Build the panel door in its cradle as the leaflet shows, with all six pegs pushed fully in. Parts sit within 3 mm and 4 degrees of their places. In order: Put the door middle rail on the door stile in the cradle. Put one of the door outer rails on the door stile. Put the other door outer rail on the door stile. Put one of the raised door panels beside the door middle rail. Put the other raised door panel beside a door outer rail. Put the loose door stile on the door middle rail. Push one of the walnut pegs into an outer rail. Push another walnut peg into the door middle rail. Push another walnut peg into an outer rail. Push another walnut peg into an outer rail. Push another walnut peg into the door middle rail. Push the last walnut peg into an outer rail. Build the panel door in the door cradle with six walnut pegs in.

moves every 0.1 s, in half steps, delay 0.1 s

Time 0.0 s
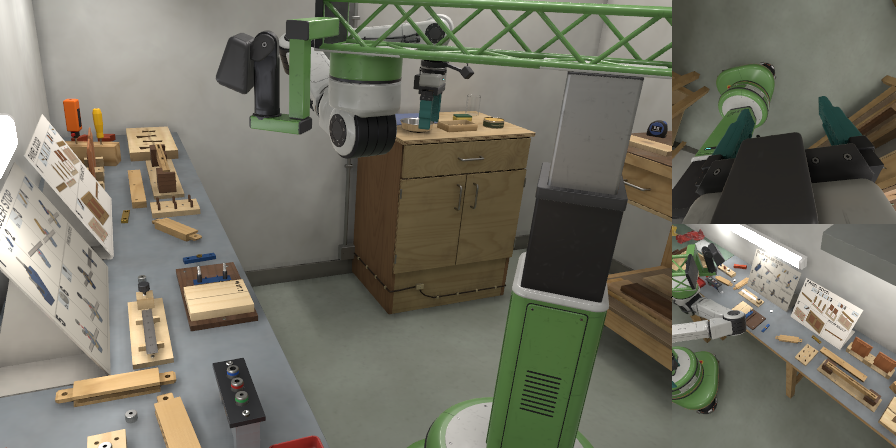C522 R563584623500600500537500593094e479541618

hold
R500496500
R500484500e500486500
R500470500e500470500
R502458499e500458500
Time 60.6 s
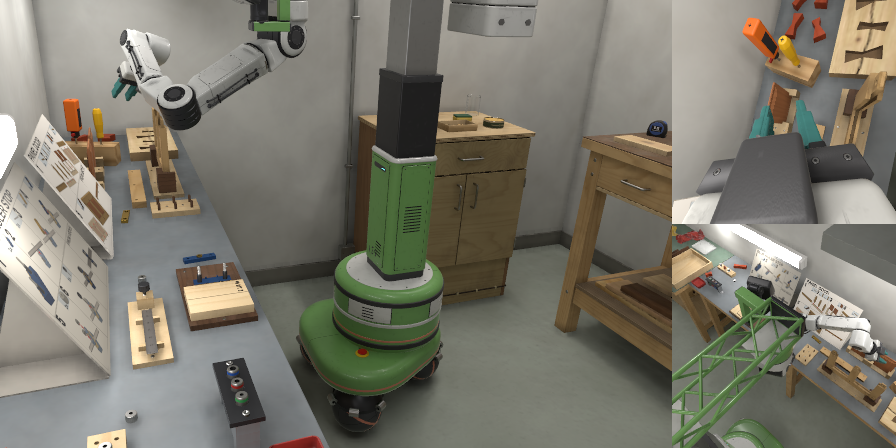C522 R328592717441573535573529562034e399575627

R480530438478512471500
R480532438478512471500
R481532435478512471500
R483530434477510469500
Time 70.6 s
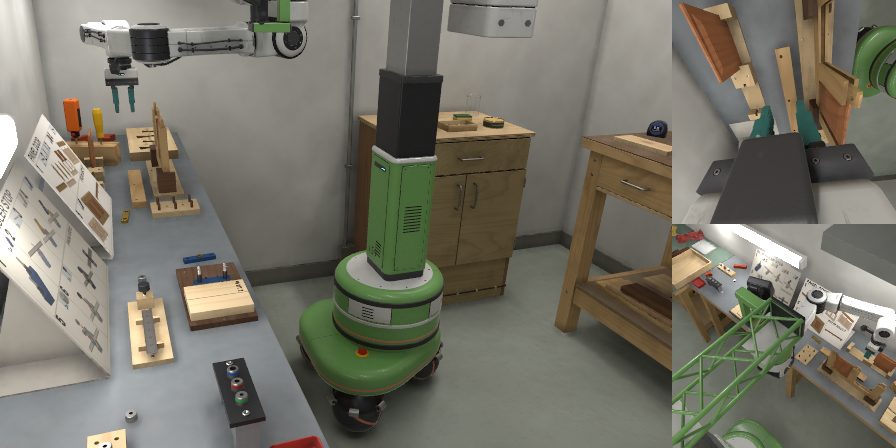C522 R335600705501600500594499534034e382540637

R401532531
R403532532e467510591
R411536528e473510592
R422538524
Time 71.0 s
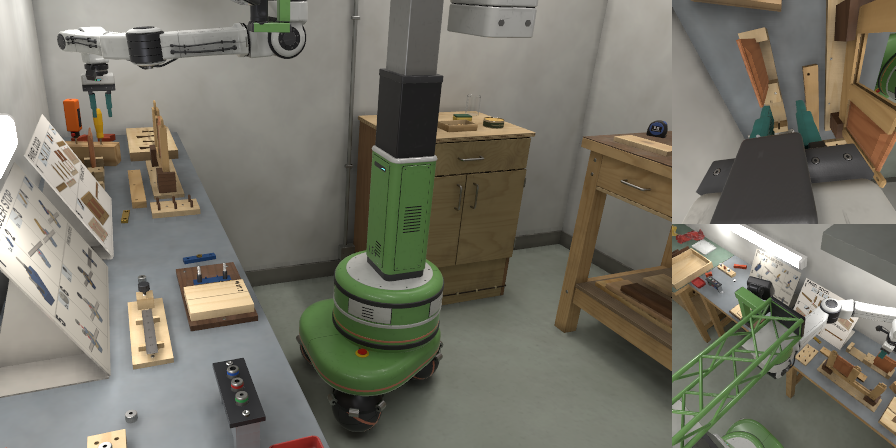C522 R312607712501600500594499534034e373544660

R449540514
R473534508
R489522501
hold
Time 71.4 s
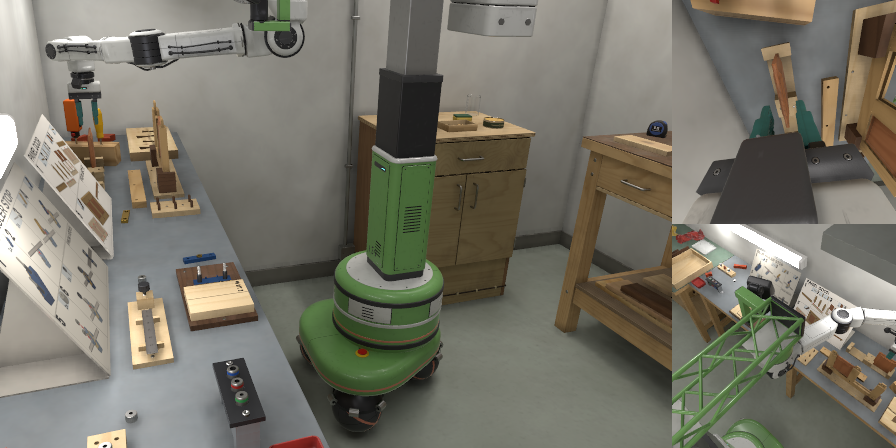C522 R303614715500600500594500534034e371547670

hold
R500500500
hold
R500508500
R500526500
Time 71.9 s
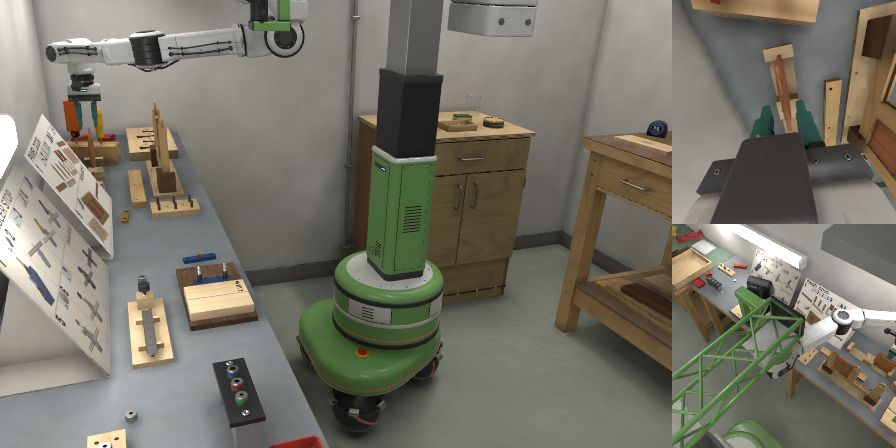C522 R303615715500600500594500534034e371548670

R500544500
R501556502
R501562502
R500562500
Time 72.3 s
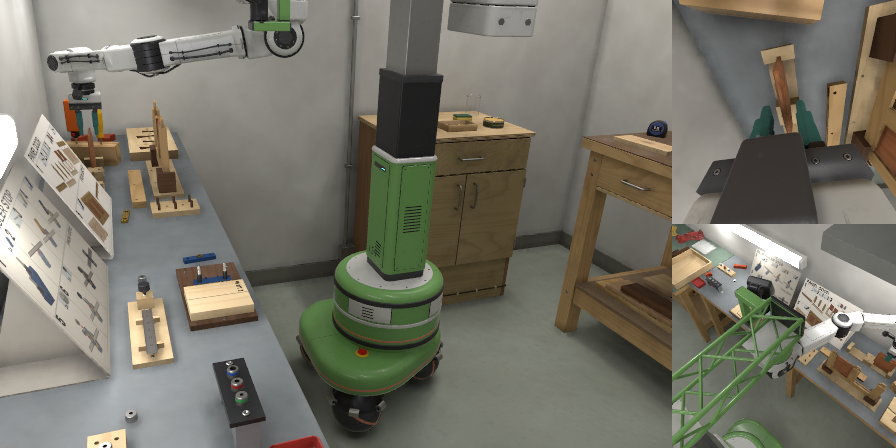C522 R303623715500600500594500534034e372552672

R499554498
R500540500
R501524502
R500510500
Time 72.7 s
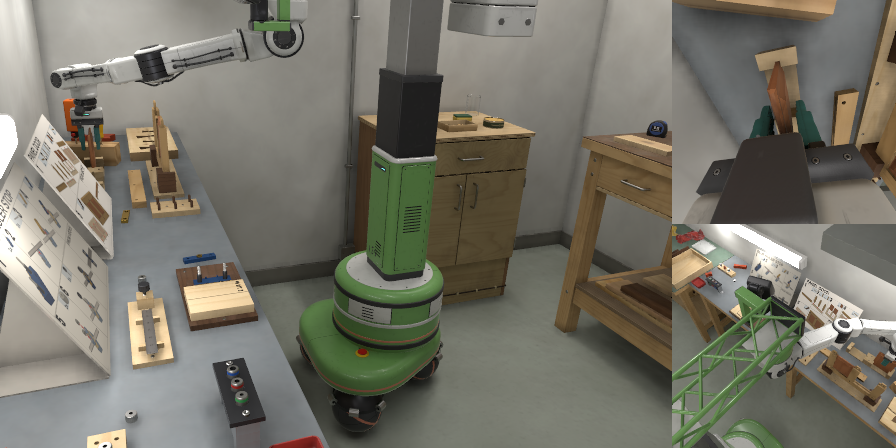C522 R303635715500600500594500534034e373559676

hold
hold
R500498500500500500466
hold
hold
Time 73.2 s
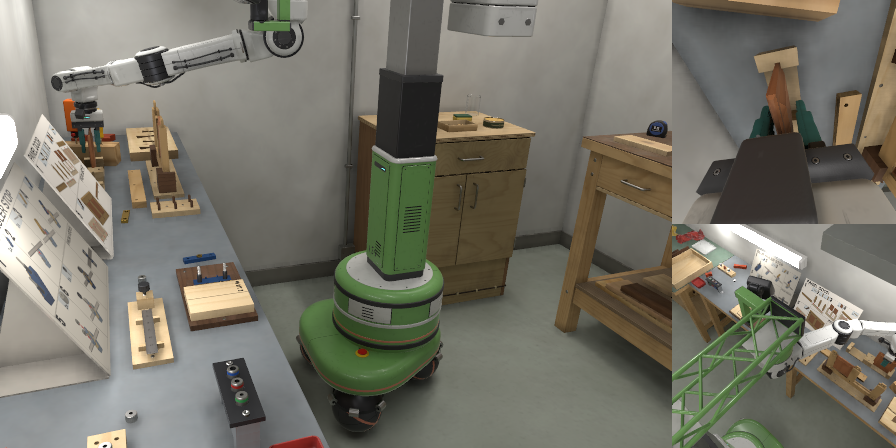C522 R303636715500600500594500534034e373559676

hold
hold
hold
hold
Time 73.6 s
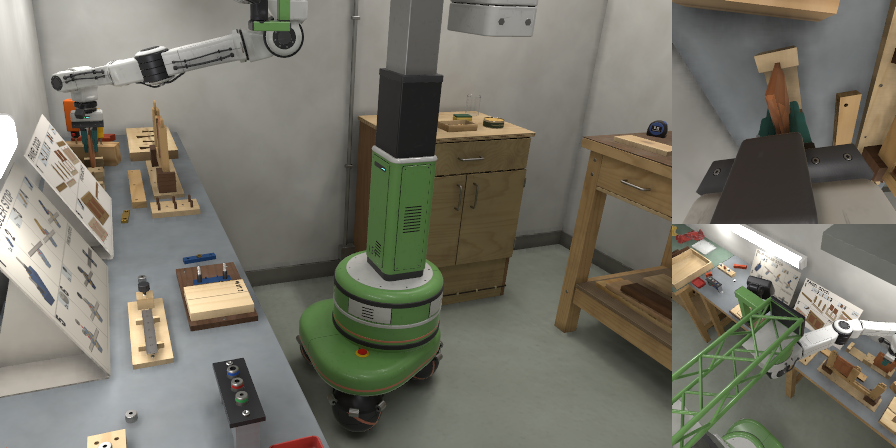C522 R303636715500600500594500534018e373559676

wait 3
R502478499
R500454500e497470481
R500424500
R501404502
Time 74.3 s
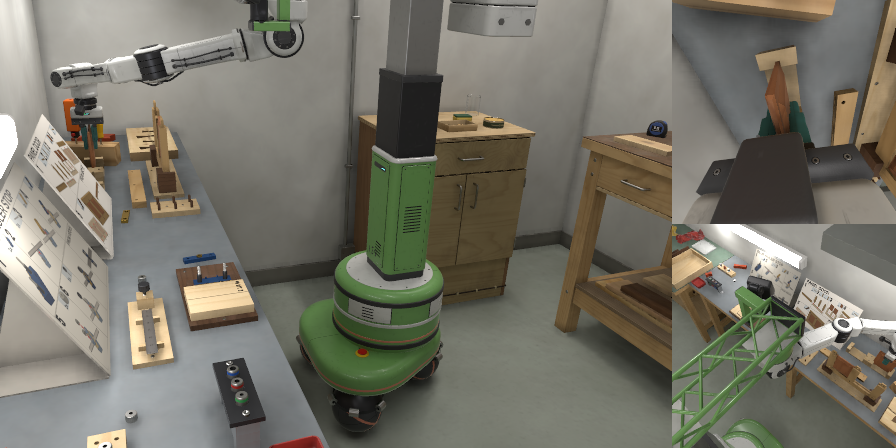C522 R303632715500600500594500534018e372556674

R511390503
R523390506
R545400512e503446455
R567412518e508448448
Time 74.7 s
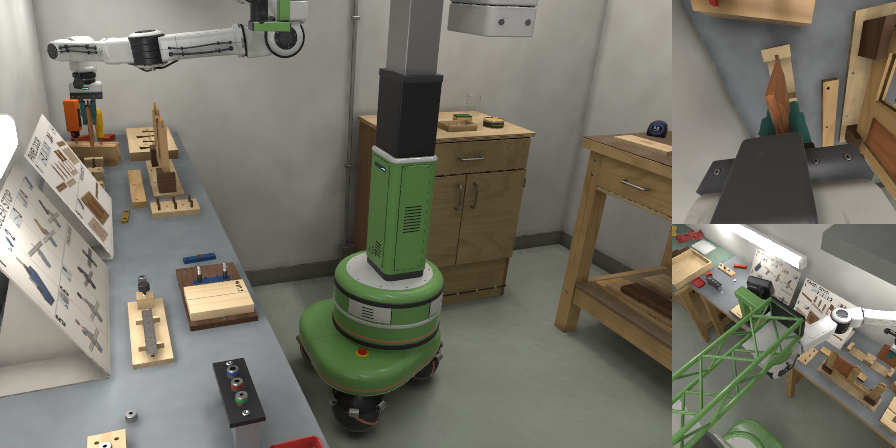C522 R306608716499600500594501535018e372543664

R584426521
R592434523
R596438526
R597440527e510470472
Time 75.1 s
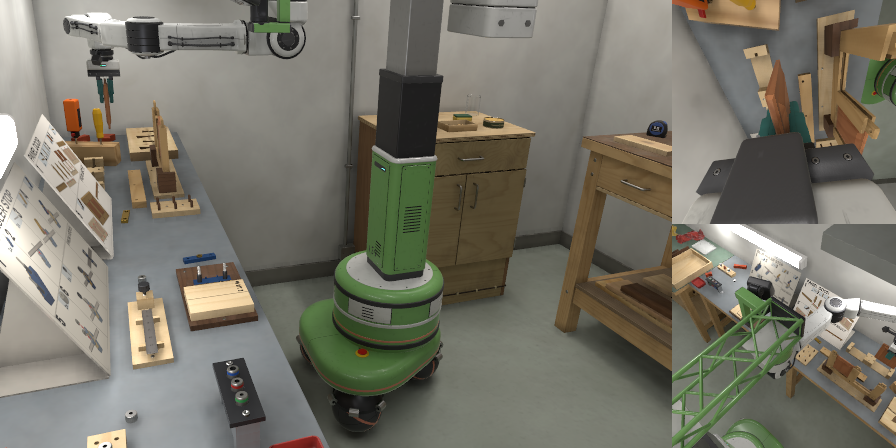C522 R323592720499600500594501534018e374536654

R597438527e511466474
R596438526e508466482
R590444524e507472487
R583456523e505476493
